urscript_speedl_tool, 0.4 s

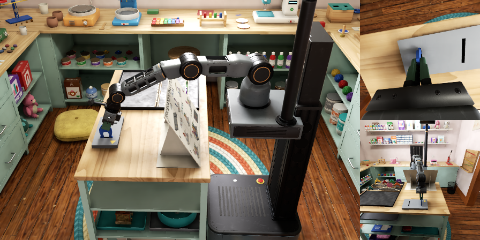R -352 1015 1452, -36 93 0, 0 0 100, 5. Base. Camera 1879, -1 56 83, 100 1 0

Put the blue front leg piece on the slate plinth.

speedl(in_tool([0.003, -0.002, -0.004, 0.00, 0.01, 0.00]), a=5)
rq_move(199)
set_base([0.000, 0.000, 0.000])
